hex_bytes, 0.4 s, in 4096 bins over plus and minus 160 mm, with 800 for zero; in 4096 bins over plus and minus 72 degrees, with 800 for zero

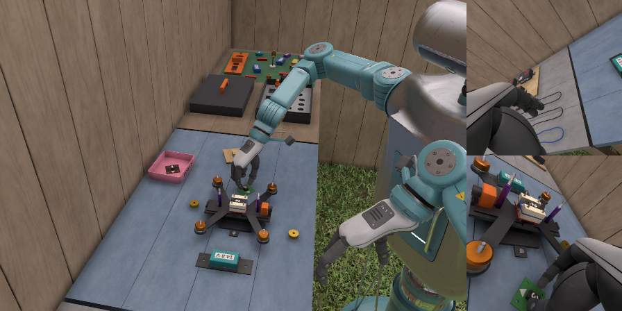R 42 718 927, 2 100 -3, -82 0 -58, 8, tips 16 30 123, 16 62 124, 6 44 74. L 207 517 444, 0 100 0, 97 0 25, 96, tips 15 12 123, 21 -106 124, 4 -106 125. Base. Camera 744, 0 55 83, 100 -1 0

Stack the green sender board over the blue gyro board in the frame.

7FF802860800800800E457F579D82D7E987A82C8017FF81F800800800800800800000800800800800800800800800800800800800
